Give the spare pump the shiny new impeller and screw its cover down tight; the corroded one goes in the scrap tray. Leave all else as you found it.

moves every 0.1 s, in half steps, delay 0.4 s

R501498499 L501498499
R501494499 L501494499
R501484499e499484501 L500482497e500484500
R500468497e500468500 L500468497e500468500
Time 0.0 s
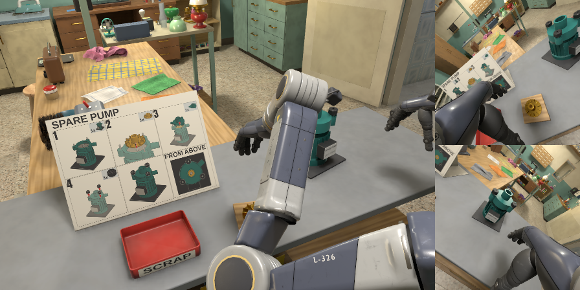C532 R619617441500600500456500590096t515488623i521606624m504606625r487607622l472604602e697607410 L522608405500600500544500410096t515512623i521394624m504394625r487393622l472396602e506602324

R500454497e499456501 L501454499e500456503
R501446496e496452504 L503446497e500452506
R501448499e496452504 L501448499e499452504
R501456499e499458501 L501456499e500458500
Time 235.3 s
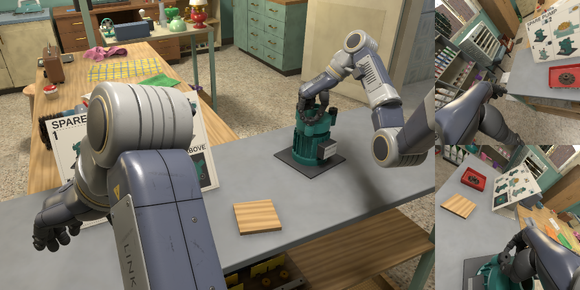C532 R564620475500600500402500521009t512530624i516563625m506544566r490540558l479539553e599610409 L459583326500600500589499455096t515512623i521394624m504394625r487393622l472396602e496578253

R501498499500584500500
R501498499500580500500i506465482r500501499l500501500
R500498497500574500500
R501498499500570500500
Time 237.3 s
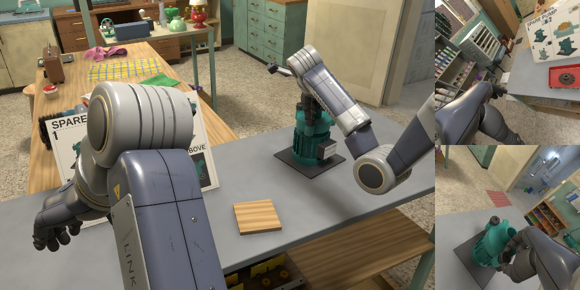C532 R564620475501600501560499580009t509530623i517563625m506545563r490543556l478542551e585611399 L459583326500600500589500455096t515512623i521394624m504394625r487393622l472396602e496578253

R503498497500476500500t500499500i500501500
R503498497500486500500t500498500i501503500
Rt500497500i500503500
R503500497t502491500i500508500m500499503r500499502l500499501
Rt504492500i499508500m500499507r500497503l501498505
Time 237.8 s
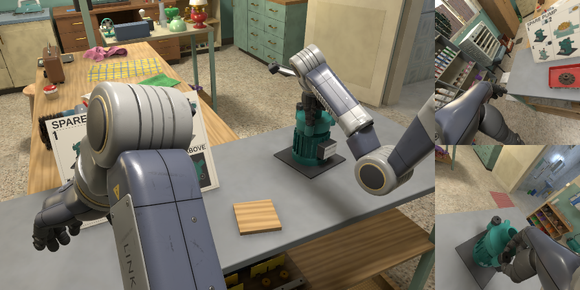C532 R564620475500600500552500586011t509529624i517565626m506545563r490543556l478542551e587612398 L459583326500600500589499455096t515512623i521394624m504394625r487393622l472396602e496578253

Ri498506500m500498507r500498506l500499503
Rt504498500i498506500m500499507r500499504l501499506
R504496501i497506500m500500505l501499504
R504482501t502500501m500501504r500500502
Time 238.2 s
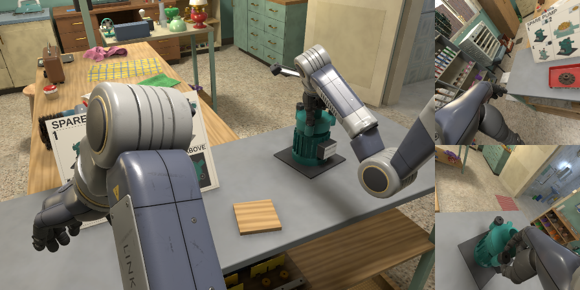C532 R564620475500600500548500587018t510523624i517569626m506544564r490542557l478541552e587613397 L459583326500600500589500455096t515512623i521394624m504394625r487393622l472396602e496578253

R504464501t501497501i498510500r500500502l500500502
R508450497500496500500t500489500i498519499r500500502l500500502
R513446490500486500500t500485500i500515500r500500502
R518452481500476500500i501508500r500500502
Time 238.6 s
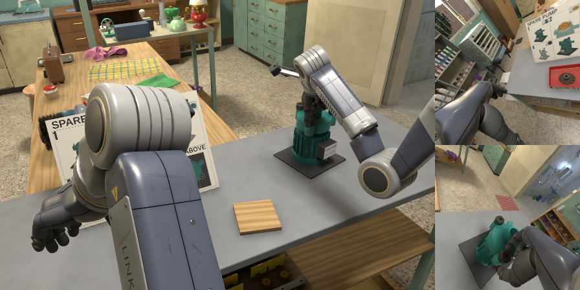C532 R564619475500600500548500588023t514520624i515572625m506543573r490541561l479540558e586612398 L458583326501600500589499455096t515512623i521394624m504394625r487393622l472396602e496578253

R524460475500470500500r500500502
R528468471500468500500
R528472471500466500500
R529472472500464500500
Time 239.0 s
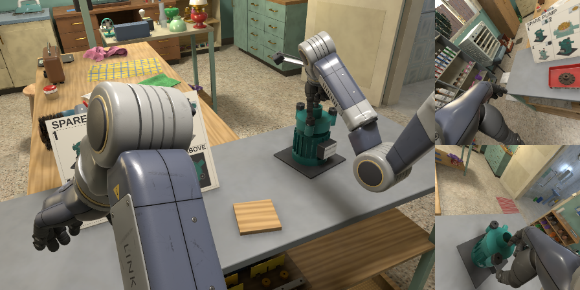C532 R566609474500600500542500591043t515508625i514590625m506544574r490541564l479539560e585611401 L459583326500600500589500455096t515512623i521394624m504394625r487393622l472396602e496578253

R528472474500464500500
R526474473499466499500
R526474473499466499500
R522476477500472500500
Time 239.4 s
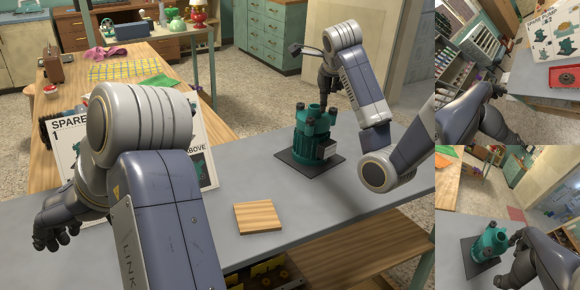C532 R571602468500600501518499598048t515504625i515590625m506544574r490541566l479539560e589612400 L459583326500600500589500455096t515512623i521394624m504394625r487393622l472396602e496578253

R519480483500478500500
R517480488501482501500e459488499
R515484487500482500500e413478483
R514486486499484499500e399466481
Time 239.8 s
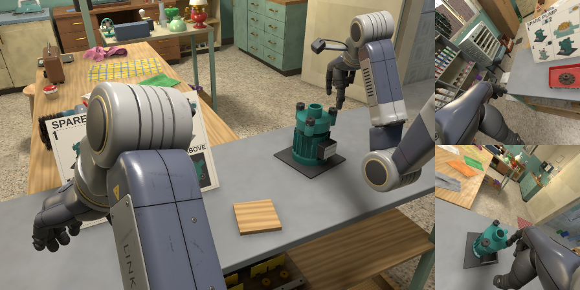C532 R576596462500600501492499600048t515504625i515590625m506544574r490541566l479539560e591612402 L459583326500600500589499455096t515512623i521394624m504394625r487393622l472396602e496578253

R512492484499486499500e411462484
R508498489e447476488
R504500496499496499500
hold
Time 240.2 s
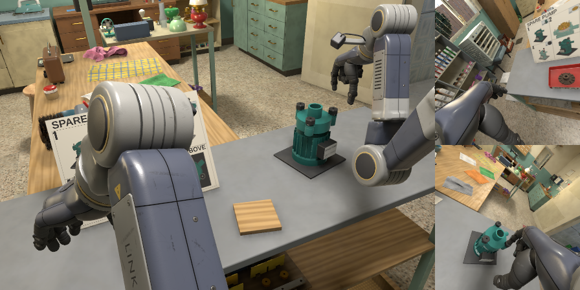C532 R580593459500600501478499598048t515504625i515590625m506544574r490541566l479539560e576607400 L459583326500600500589500455096t515512623i521394624m504394625r487393622l472396602e496578253

hold
hold
hold
hold
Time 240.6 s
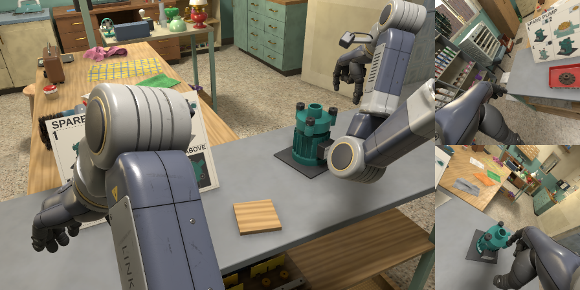C532 R581592457500600500472500596048t515504625i515590625m506544574r490541566l479539560e570604399 L459583326500600500589500455096t515512623i521394624m504394625r487393622l472396602e496578253

hold
hold
hold
hold
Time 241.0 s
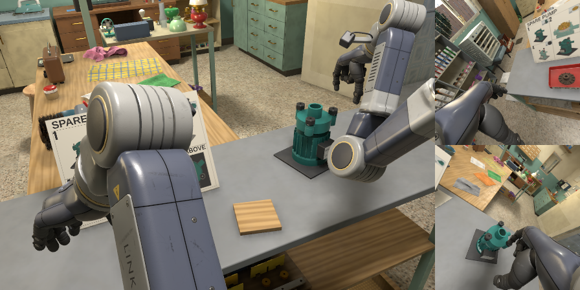C532 R581592457501600500472500596048t515504625i515590625m506544574r490541566l479539560e570604399 L459583326500600500589500455096t515512623i521394624m504394625r487393622l472396602e496578253

hold
hold
hold
hold
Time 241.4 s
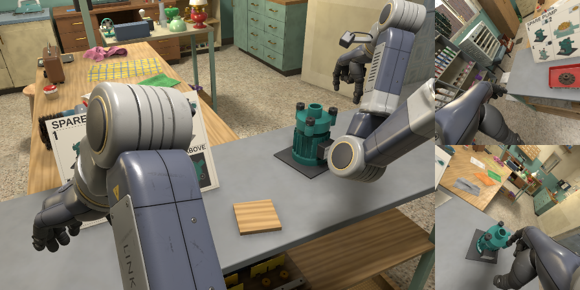C532 R581592457500600500472500596048t515504625i515590625m506544574r490541566l479539560e570604399 L459583326500600500589500455096t515512623i521394624m504394625r487393622l472396602e496578253

done
